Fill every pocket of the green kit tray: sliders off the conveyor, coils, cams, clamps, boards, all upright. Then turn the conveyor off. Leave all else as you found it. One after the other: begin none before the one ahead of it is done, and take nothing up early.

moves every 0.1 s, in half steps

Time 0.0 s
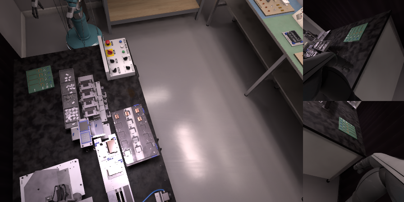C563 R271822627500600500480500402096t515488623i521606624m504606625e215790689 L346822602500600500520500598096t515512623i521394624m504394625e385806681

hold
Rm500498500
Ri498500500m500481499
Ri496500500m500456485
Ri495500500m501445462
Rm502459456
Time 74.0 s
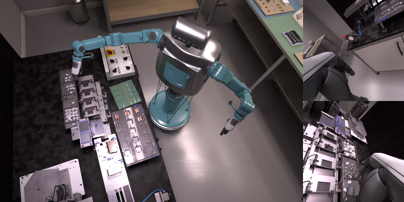C563 R389803451492600503469500405008t518530607i518563608m506544574e451774514 L636802358500600500557500582039t515490624i515416625m506456574e678796428

R425514534
R447520525501504504500
R466520516
R483514508
hold
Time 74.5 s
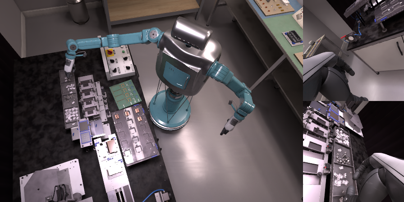C563 R374807458491600503466500406008t518530607i518563608m506544574e449770506 L636802358500600500557500582039t515490624i515416625m506456574e678796428

R499500499
hold
B501500501
B507502510
B519505525
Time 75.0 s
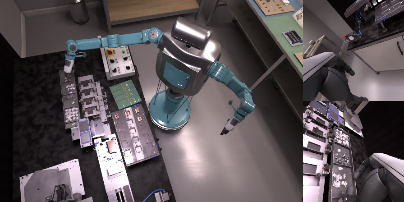C563 R374807455490599503467499406008t518530607i518563608m506544574e448770503 L637802358500600500556500583039t515490624i515416625m506456574e678796428

B532508542
B542511554
B547514561
B547514562
B543512557
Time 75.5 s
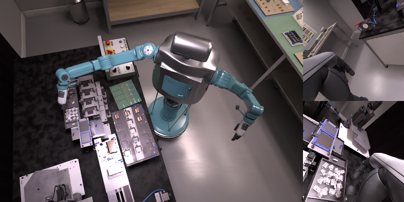C563 R376807391490599501486500401009t518530607i518563608m506544574e439770454 L654803350500600500538500592039t515490624i515416625m506456574e680796427

B535510547
B524507532
B510503515
hold
hold
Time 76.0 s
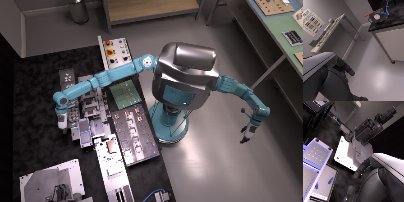C563 R383807359489599500497500400009t518530607i518563608m506544574e439770428 L663803347500600500528500596039t515490624i515416625m506456574e681796427

R499500501500500500500
R502502496
hold
hold
hold
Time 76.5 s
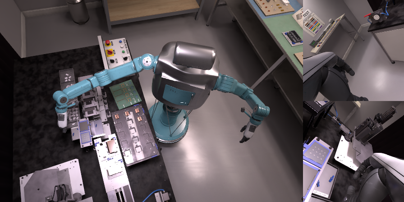C563 R383807360489599500497500400009t518530607i518563608m506544574e439770429 L663802348500600500529500596039t515490624i515416625m506456574e681796427

R500500500
hold
hold
R504512496499498501500t500498500i499503500
R509528489
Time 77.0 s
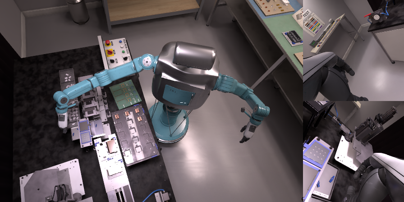C563 R383808359489599500497500400009t517530607i518564608m506544574e439770429 L663802348500600500529500596039t515490624i515416625m506456574e681796427

R515544483497496503500
R518554478494496503500
R519560477494496503500
R518558478494496503500
R513548485
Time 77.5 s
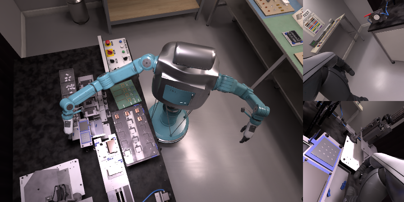C563 R388823353487599495501495400012t518528607i517566608m506544574e442778428 L663803347500600500529500596039t515490624i515416625m506456574e681796427

R507536493499498501500
R501524499
R500518500
R500512500
R501508499
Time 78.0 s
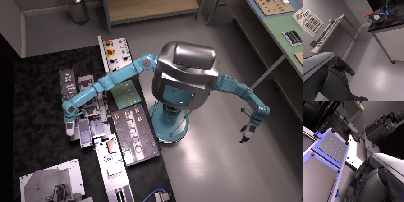C563 R388829353486599495502495400012t518528607i517566608m506544574e444780427 L663802347500600500529500596039t515490624i515416625m506456574e681796427

hold
R500502500
Rt500503500i500497500
Rt500505500i501495500
Ri501495500
Ri501495500
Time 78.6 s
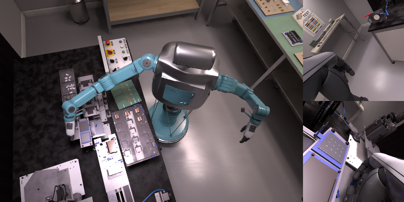C563 R389829353486599495502495400008t517531607i518564609m506544574e444780427 L663803348500600500529500596039t515490624i515416625m506456574e681796427

Rt500500498i500498498
Rt500502497i500496497m500500497
Rt501504497i501496497
Rm500500497
Rt501505498i501495498m500500497
